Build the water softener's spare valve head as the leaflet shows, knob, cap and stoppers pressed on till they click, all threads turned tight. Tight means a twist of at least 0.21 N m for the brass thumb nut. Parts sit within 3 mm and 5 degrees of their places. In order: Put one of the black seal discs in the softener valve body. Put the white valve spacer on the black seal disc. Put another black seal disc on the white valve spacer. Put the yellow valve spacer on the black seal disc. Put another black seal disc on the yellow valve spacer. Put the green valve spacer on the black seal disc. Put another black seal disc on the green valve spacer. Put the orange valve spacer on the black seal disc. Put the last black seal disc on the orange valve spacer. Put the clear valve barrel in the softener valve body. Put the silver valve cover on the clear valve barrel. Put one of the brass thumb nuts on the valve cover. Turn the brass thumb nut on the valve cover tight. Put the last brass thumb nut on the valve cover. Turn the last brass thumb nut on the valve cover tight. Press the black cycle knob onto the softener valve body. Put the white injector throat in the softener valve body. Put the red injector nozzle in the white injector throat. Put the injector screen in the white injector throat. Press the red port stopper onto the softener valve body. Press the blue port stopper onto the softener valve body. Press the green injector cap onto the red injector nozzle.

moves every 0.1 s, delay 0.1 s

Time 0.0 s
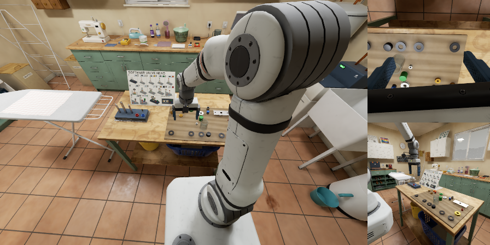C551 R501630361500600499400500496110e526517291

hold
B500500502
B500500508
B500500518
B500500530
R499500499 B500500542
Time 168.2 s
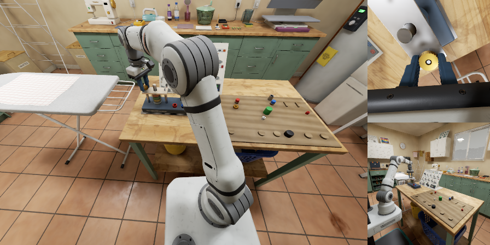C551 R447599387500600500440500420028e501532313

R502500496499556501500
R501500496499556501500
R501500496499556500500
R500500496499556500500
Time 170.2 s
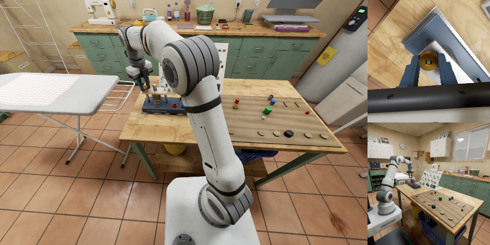C551 R447599387500600500567500574031e501532313

R500500499
R500500500500495500500
R500500500500476500500
R500500500500456500500
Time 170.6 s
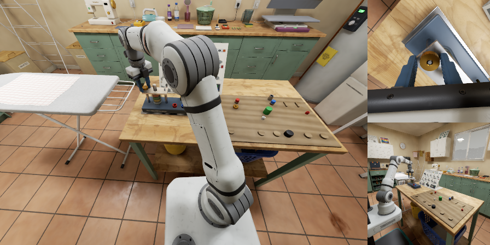C551 R447599387500600500562500579037e501532313

R500499500500446500500
R500499500500444500500
R500500500500444499500
R501500500500444499500
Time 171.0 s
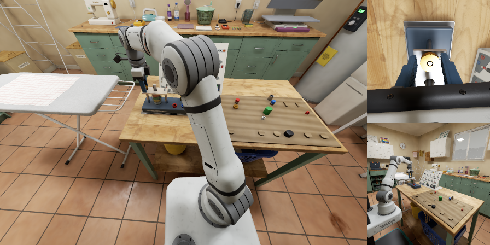C551 R447599387500600500487500599037e501531313

R500500499500444500500
R500500500500444500500
R500500500500444499500
R500500500500444499500
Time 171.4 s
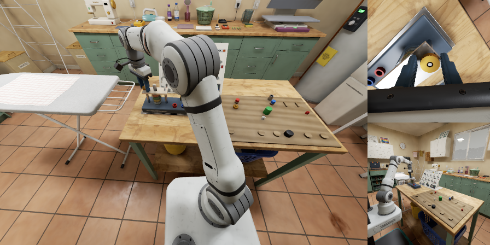C551 R447599387500600500418500557037e502531312

R500499500499444500500
R500499500499445500500
R500500500500445499500
R500500499500444499500
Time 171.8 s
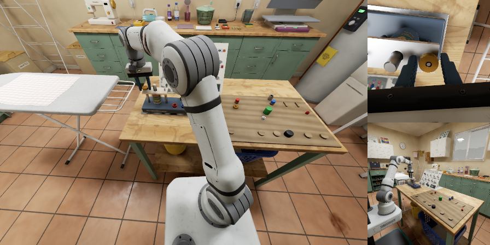C551 R447599387500600500403500477037e501532313

R500500499500444500500
R500500500500444500500
R501499500500444500500
R500499500500444499500
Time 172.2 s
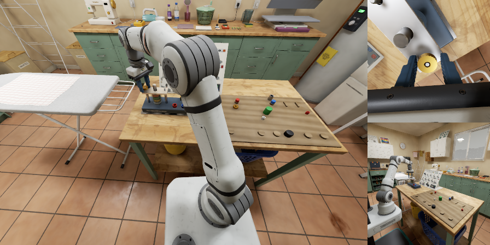C551 R447599387500600500452500412037e501531313

R500500500500444499500
R500500500500444500500
R500500500500444500500
R500500500500444500500
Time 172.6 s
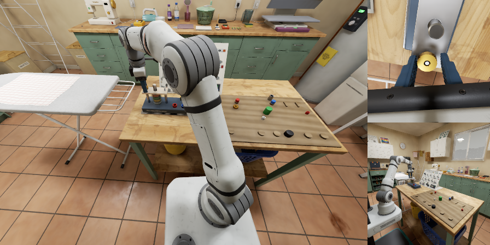C551 R447599387500600500533500405037e501531313

R500500500500444499500
R501500500500444499500
R500500500500444500500
R500500500500444500500
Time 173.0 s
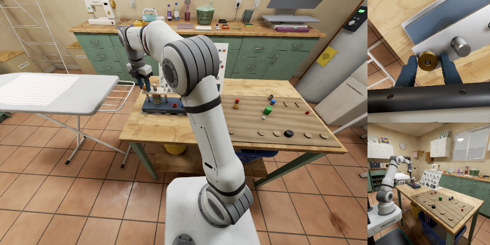C551 R447600387500600500592500461037e501532313

R500499500500444500500
R500499500500448500500
R500500500500468500500
R500500500500488500500
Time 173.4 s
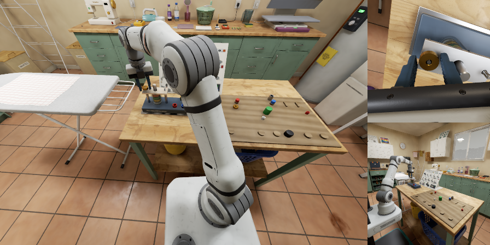C551 R447599387500600500595500531037e501531313

hold
hold
R500500500500501500463
hold
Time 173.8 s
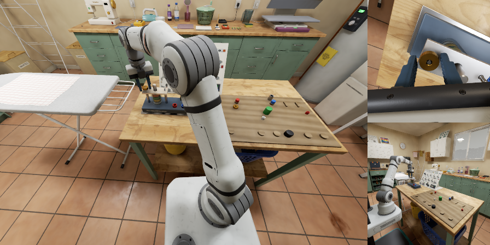C551 R447599387500600500591500541037e501532313

hold
hold
R499500499500504500500
R499500499500523500500
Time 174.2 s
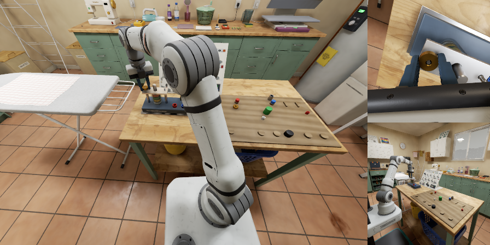C551 R447600387500600500592500540029e501532313

R499500499500544500500
R500500499500554500500
R500500499500556501500
R500500499500556501500
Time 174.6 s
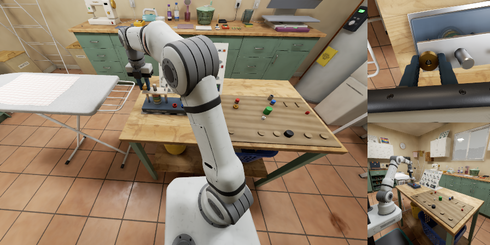C551 R447600387500600500597500477029e501532313

R501500499500557500500
R501500499500557500500
R501500499500556500500
R502500499500556500500
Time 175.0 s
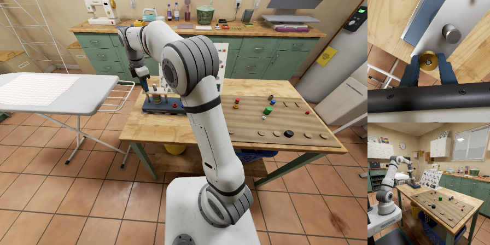C551 R447600387500600500548500412028e501532313

R502500498500557501500
R502500498500557501500
R502500498500556500500
R502500497500556500500
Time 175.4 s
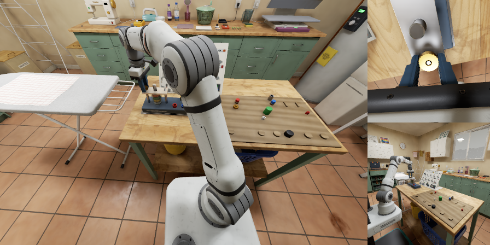C551 R447600387499600500477500403028e501532313

R501500497500556500500
R501500497499557500500
R501500497499557500500
R501500497499556500500
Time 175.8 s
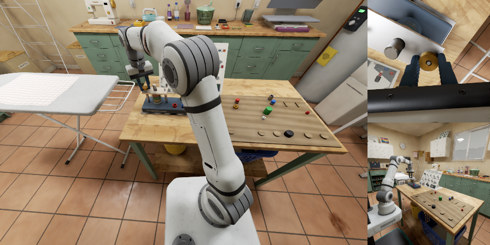C551 R447600387500600501408500462028e501532312

R500500497499556501500
R500500497500556501500
R500500497500556501500
R500500497499556501500
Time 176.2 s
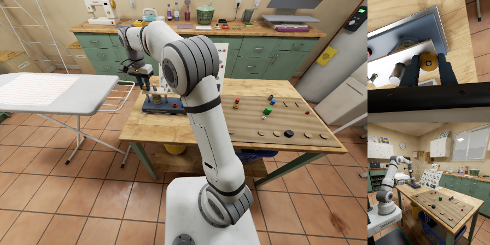C551 R447600387500600501409500542028e501532313

R500500497499557501500
R499500497500557501500
R499500497500556501500
R499500497500556501500
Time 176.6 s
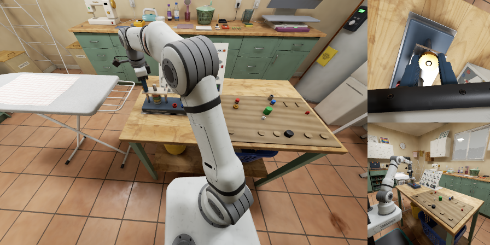C551 R447600387501600500471500596028e501532313

R499500497500556501500
R499500498500556501500
R499500498501553501500
R499500498501533501500
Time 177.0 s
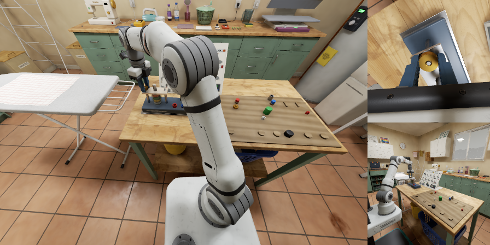C551 R447600387500600500551500586028e501532313

R499500498500512500500
hold
hold
R500500498500500500510
